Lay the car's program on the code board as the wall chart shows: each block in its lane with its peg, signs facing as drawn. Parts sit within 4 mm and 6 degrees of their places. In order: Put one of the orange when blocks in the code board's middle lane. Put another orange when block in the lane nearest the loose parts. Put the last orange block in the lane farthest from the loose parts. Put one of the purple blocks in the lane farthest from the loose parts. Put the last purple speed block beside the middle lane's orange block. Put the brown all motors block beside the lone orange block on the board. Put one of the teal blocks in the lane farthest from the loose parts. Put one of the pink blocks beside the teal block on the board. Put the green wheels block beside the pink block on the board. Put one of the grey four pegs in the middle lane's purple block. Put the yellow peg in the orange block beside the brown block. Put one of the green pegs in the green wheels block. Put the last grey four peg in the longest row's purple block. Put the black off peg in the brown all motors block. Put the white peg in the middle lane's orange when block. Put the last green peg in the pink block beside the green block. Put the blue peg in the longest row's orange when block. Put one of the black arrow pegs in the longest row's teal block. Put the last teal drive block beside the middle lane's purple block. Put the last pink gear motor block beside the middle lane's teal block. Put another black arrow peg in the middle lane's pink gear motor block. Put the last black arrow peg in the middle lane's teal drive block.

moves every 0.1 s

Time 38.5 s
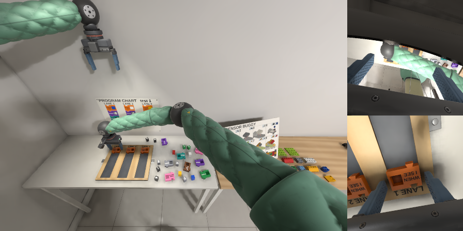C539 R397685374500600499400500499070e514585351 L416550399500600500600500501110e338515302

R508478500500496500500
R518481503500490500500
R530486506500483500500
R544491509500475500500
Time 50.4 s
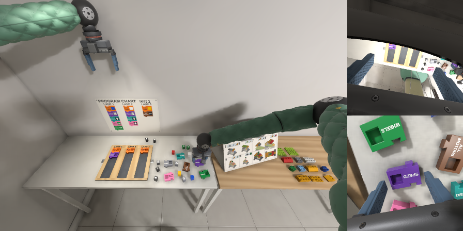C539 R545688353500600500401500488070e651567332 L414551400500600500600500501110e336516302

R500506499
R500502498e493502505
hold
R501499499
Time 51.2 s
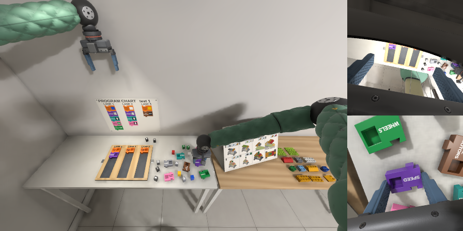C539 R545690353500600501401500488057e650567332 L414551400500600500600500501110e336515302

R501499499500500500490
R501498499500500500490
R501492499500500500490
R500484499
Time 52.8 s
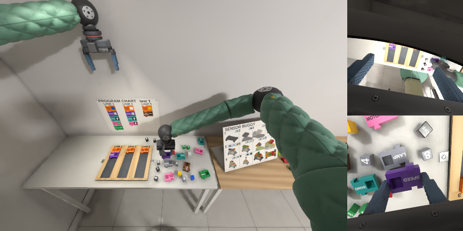C539 R486676358497600499400496494057e606569357 L415551399500600500600500501110e336515301

R436499505501501502500e443516514
R435499505500502502500e440514512
R435498506500502502500e439513509
R437498506500502502500e442515505
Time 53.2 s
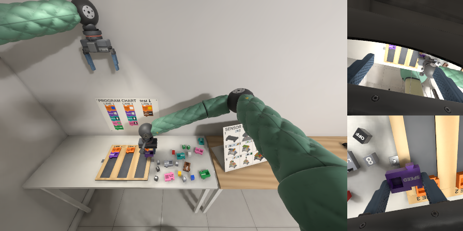C539 R458676361495600499400494496057e581573362 L415551399500600500600500501110e337515301

R437499505501502502500e441516502
R438501505501502502500e442517499
R443503505e444516497
R452505504500501502500e452516495
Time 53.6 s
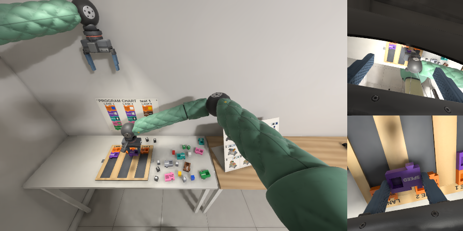C539 R432678363493600499400493499057e557578362 L415551399500600500600500501110e337515302

R465507503
R479506502501501501500
R492504500
R498500500
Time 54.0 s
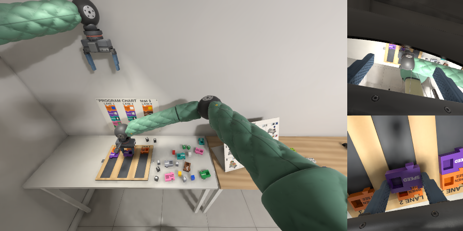C539 R424681364492600500400492500057e547581360 L416551399500600500600500501110e338515302

R501498500
hold
R501499499
R501503499
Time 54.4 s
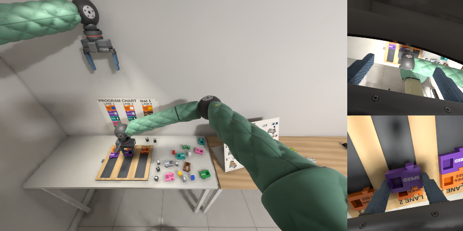C539 R423681364492600500400492500057e547582360 L416551399500600500600500501110e338515302

R501506499
R501507499
R501505500
R500504500500500499500
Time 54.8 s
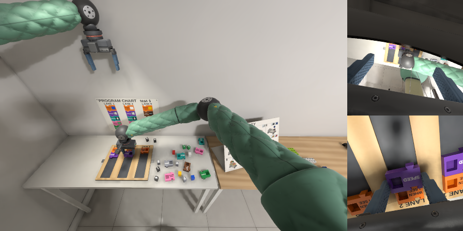C539 R423684364492600500400492500057e547584360 L416551399500600500600500501110e338515302

R499503500500500498500
R500504500500500498500
R502505499500500497500
R502505499501500496500
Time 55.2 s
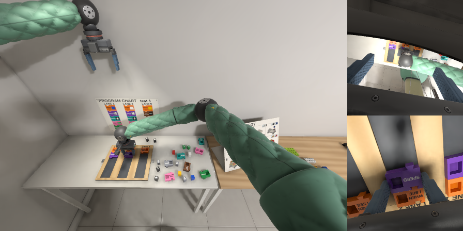C539 R423687364496600500400496500057e544585360 L416551399500600500600500501110e338515302

R500503499501500495500
R500501499
R501499499500500499500
hold
hold
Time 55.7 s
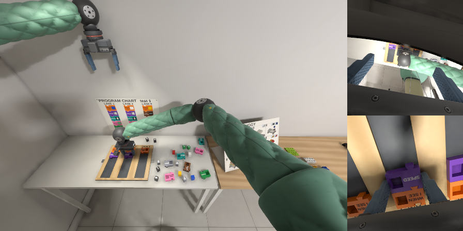C539 R423688364500600500400500500057e541584359 L416551399500600500600500501110e338515302

R501499499500500500513
hold
hold
R501498499
R501495499
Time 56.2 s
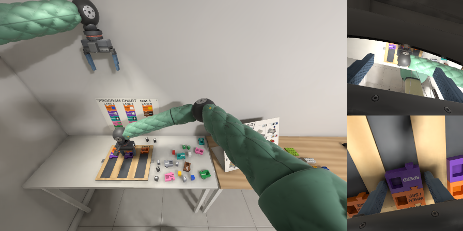C539 R423688364500600500400500499070e540584359 L416551399500600500600500501110e338515302

R501490499
R502484499500499500500
R505479498
R513480497500496500500
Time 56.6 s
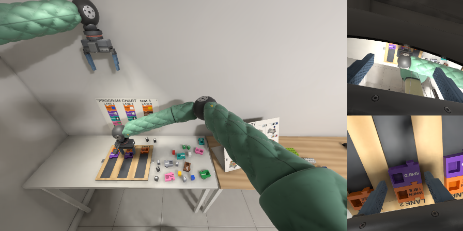C539 R424682364500600500400500499070e542581360 L416551399500600500600500501110e338515302

R524484494500491500500
R538489491500487500500
R551493489500482500500
R558496488500479500500e547488504
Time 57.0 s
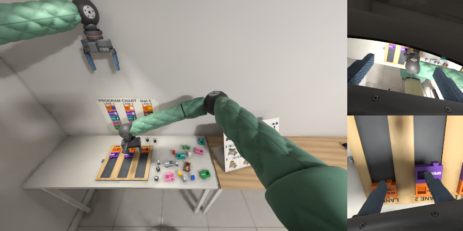C539 R439677361500600500402500479070e557576362 L416551399500600500600500501110e338515302

R561498487500479500500
R561498487500479499500
R562499486499478499500
R560499486500478500500e549489495
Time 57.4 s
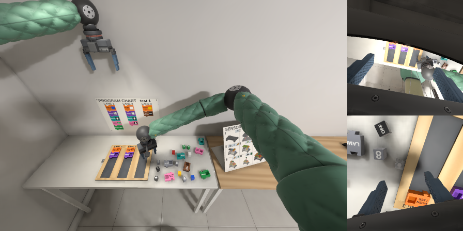C539 R465677356500600500414500449070e580569362 L415550399500600500600500501110e337515302

R560499486500478500500e549487493
R561499486500478499500e548487491
R561499487499479499500e549489488
R561499487499479500500e548487486
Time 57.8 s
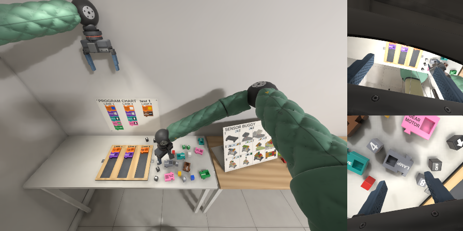C539 R491678350500600500435500424070e602563358 L415551399500600500600500501110e337515302

R560500487500479500500
R557501487500480500500
R552500489500482500500e540488483
R541503490500486499500
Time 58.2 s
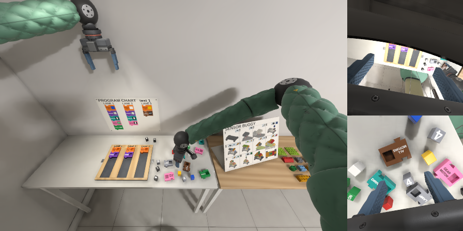C539 R515677345499600500460500408070e622556351 L415550399500600500600500501110e336515302

R527502493500490499500e521501490
R516502496500494499500e516510491 Le504503507
hold
hold
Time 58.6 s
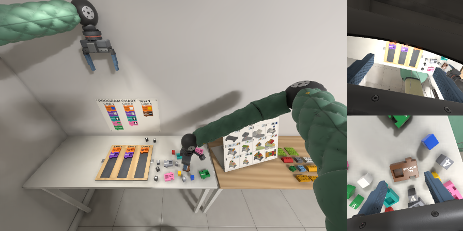C539 R522679344500600501470501405070e630558347 L414551400500600500600500501110e336516302

hold
hold
R501509499
R501520499
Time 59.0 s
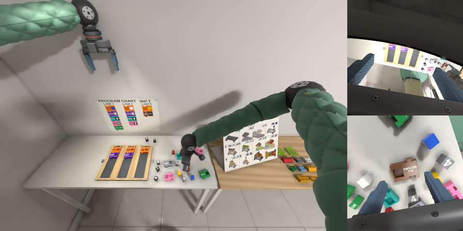C539 R523681344500600501470501405070e629559347 L414551400500600500600500501110e336516302

R501522499
R500517499e500522499
R500511499e505523496
R501507499e505521495
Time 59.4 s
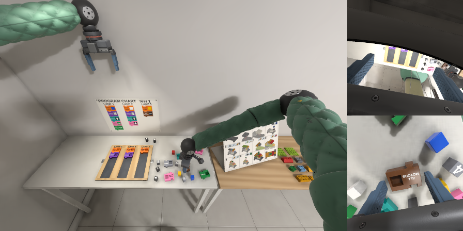C539 R522689344500600500470500405070e630568346 L415551400500600500600500501110e336516302

hold
hold
hold
hold
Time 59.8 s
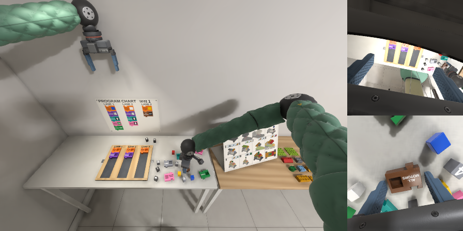C539 R522690344500600500470501405070e631571346 L414551400500600500600500501110e336516302

R501499499500500501460
R501499499500500501460
R501499499500500500460
R501499499500500500460
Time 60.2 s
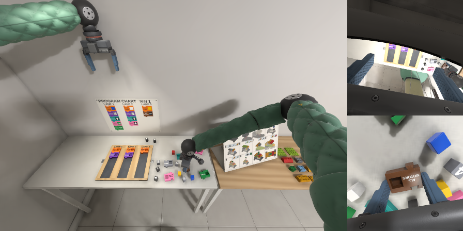C539 R522690344500600500470500405057e631571345 L415551400500600500600500501110e336516302

R501499499500500500490
R501499499500500500490
R501495499500500500490
R501488499
R499481499
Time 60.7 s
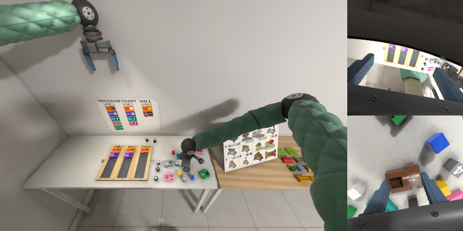C539 R523688344500600500470500405057e632569345 L414551400500600500600500501110e336516302

R497476499500501500500
R489476502500506500500e492489506
R477479506500512500500e482495511
R463485509499518500500e470506516
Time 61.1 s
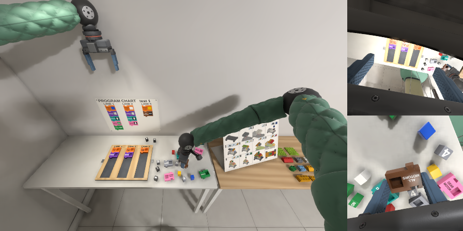C539 R517678346500600500461500408057e629565347 L414551400500600500600500501110e336516302

R450491513498524501500e459515519
R444497514498528501500e454518520
R441497515499529502500e451520518
R442499515499529502500e452522515
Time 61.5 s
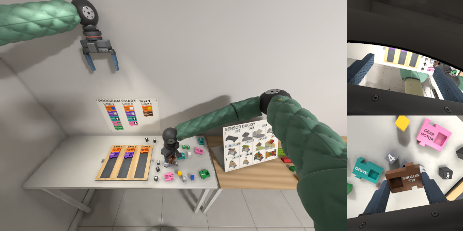C539 R494676352498600497428497430057e610571355 L415551400500600500600500501110e336516302

R442498515499529502500e454523512
R441499515500530502500e450521511
R440500516500530503500e449520509
R444502515500528503500e451521506
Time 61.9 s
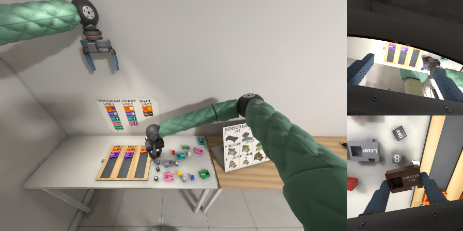C539 R468677359495600497406494468057e590579360 L415551399500600500600500501110e337515302

R450505514500525502500
R462506511501519502500
R475507507501513502500
R488505503501507501500
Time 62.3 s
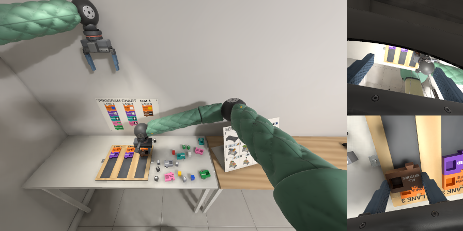C539 R451679363492600499400492497057e576586360 L415551399500600500600500501110e337515302

R496502500
R500499500500501500500
hold
hold
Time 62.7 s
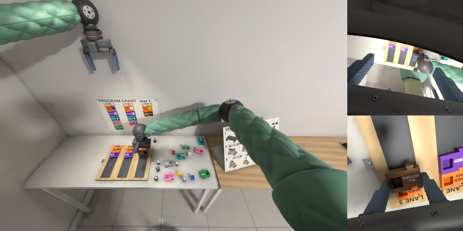C539 R449680364492600499400492500057e574587360 L415550399500600500600500501110e337515302

R502503499
R502507500501500500500
R501508500
R500505500
